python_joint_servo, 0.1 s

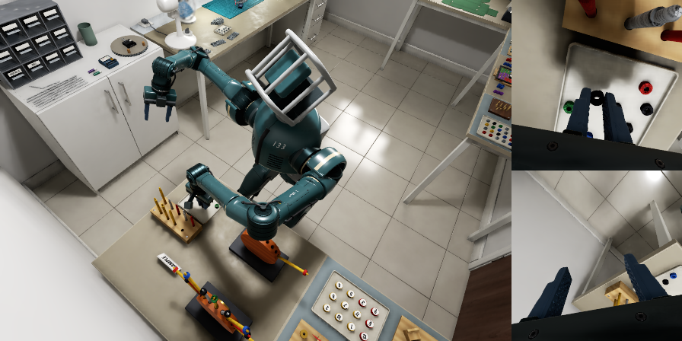R joints 145 84 -113 121 -81 98 -33, 374 -370 239, 34 0 -94, -88 34 -32, 67. L joints 103 8 -107 98 -79 74 -77, 391 -34 46, 0 1 -100, 30 -96 -1, 17. Torso joints 273. Base. Camera 610 473 1036, -40 -42 -81, -78 62 7
right.servo_j([2.537, 1.459, -1.976, 2.116, -1.407, 1.716, -0.572])
right.gripper.move(0.067)
left.servo_j([1.801, 0.136, -1.860, 1.702, -1.370, 1.299, -1.337])
left.gripper.move(0.017)
torso.move(0.273)
base.move(0.000, 0.000, 0.000)

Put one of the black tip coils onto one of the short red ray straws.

right.servo_j([2.537, 1.458, -1.976, 2.116, -1.406, 1.717, -0.572])
left.servo_j([1.857, 0.168, -1.800, 1.670, -1.302, 1.379, -1.400])
left.gripper.move(0.012)
